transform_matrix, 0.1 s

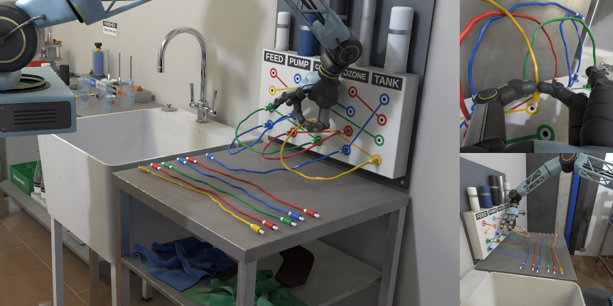R 866 120 998, -8 45 -89, -25 85 45, 0, tips 0 -12 158, 30 101 173, 0 11 161, -30 101 173. Base. Camera -33 -1335 1436, 40 87 -30, 91 -40 5
matrix: -0.964 -0.251 -0.084 0.866 -0.262 0.854 0.449 0.120 -0.041 0.455 -0.890 0.998; gripper: 0.000; thumb: 0.000 -0.012 0.158; index: 0.030 0.101 0.173; middle: 0.000 0.011 0.161; ring: -0.030 0.101 0.173
base: 0.000 0.000 0.000

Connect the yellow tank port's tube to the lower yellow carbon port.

matrix: -0.964 -0.255 -0.075 0.873 -0.261 0.854 0.449 0.123 -0.050 0.453 -0.890 0.992; thumb: 0.000 0.007 0.144; index: 0.030 0.098 0.175; middle: 0.000 -0.019 0.138; ring: -0.030 0.098 0.175
